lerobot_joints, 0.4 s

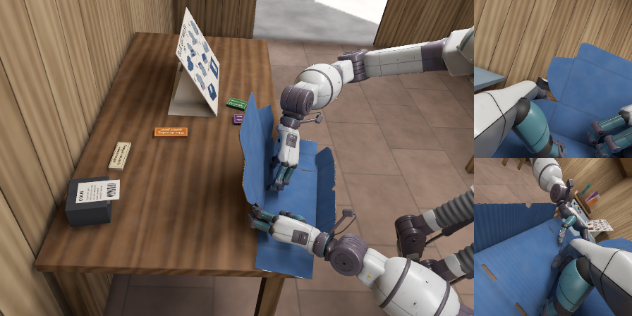R joints 78 42 -59 107 70 -61 -42, 701 -59 807, 30 -4 -95, 2 100 -3, 80, tips 22 8 153, 30 108 155, 5 109 155. L joints 41 42 -32 109 25 -16 75, 733 112 818, 35 -81 -47, -92 -22 -31, 78, tips 22 -10 153, 30 -107 154, 6 -109 154. Torso joints 413. Base. Camera 900 818 1673, -6 -74 -67, -100 2 7
{"right_j1.pos": 77.6, "right_j2.pos": 41.5, "right_j3.pos": -58.7, "right_j4.pos": 106.8, "right_j5.pos": 69.8, "right_j6.pos": -61.0, "right_j7.pos": -42.0, "right_grip.pos": 67, "right_thumb_x.pos": 22.0, "right_thumb_y.pos": 7.5, "right_thumb_z.pos": 153.4, "right_index_x.pos": 29.8, "right_index_y.pos": 107.7, "right_index_z.pos": 154.7, "right_middle_x.pos": 5.4, "right_middle_y.pos": 108.6, "right_middle_z.pos": 154.5, "left_j1.pos": 40.8, "left_j2.pos": 42.2, "left_j3.pos": -31.6, "left_j4.pos": 109.5, "left_j5.pos": 24.6, "left_j6.pos": -16.0, "left_j7.pos": 75.0, "left_grip.pos": 66, "left_thumb_x.pos": 21.5, "left_thumb_y.pos": -9.6, "left_thumb_z.pos": 153.4, "left_index_x.pos": 29.9, "left_index_y.pos": -107.3, "left_index_z.pos": 154.3, "left_middle_x.pos": 6.0, "left_middle_y.pos": -108.7, "left_middle_z.pos": 153.9, "t1.pos": 412.8, "forward.pos": 0.0, "left.pos": 0.0, "turn_left.pos": 0.0}

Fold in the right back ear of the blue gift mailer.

{"right_j1.pos": 79.3, "right_j2.pos": 39.5, "right_j3.pos": -59.2, "right_j4.pos": 102.2, "right_j5.pos": 73.1, "right_j6.pos": -62.3, "right_j7.pos": -48.8, "right_grip.pos": 67, "right_thumb_x.pos": 21.1, "right_thumb_y.pos": 7.5, "right_thumb_z.pos": 153.5, "right_index_x.pos": 30.5, "right_index_y.pos": 108.2, "right_index_z.pos": 154.5, "right_middle_x.pos": 5.4, "right_middle_y.pos": 108.8, "right_middle_z.pos": 154.5, "left_j1.pos": 41.8, "left_j2.pos": 41.6, "left_j3.pos": -31.6, "left_j4.pos": 109.4, "left_j5.pos": 25.2, "left_j6.pos": -19.1, "left_j7.pos": 75.7, "left_grip.pos": 68, "left_thumb_x.pos": 21.6, "left_thumb_y.pos": -6.9, "left_thumb_z.pos": 153.4, "left_index_x.pos": 29.9, "left_index_y.pos": -109.4, "left_index_z.pos": 154.9, "left_middle_x.pos": 6.0, "left_middle_y.pos": -108.5, "left_middle_z.pos": 154.9, "t1.pos": 412.6, "forward.pos": 0.1, "left.pos": -0.1, "turn_left.pos": 0.0}
